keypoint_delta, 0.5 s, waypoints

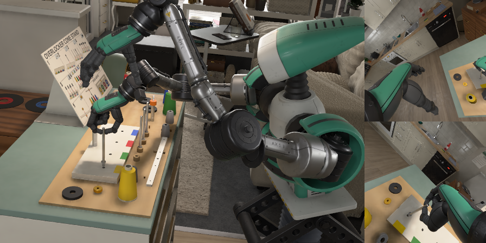R -186 625 1199, -8 100 -2, -99 -8 -13, 0, tips 18 36 106, 19 54 108, 7 45 63, -10 42 56, -22 42 51. L -132 376 997, 0 100 0, 99 0 15, 96, tips 15 12 123, 21 -106 124, 4 -106 125, -13 -107 122, -28 -104 102. Base. Camera 1627, 3 43 90, 100 -8 0

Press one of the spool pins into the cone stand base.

R500508501t502514491i503486491r500500500l500500500 L500500500 B500500500
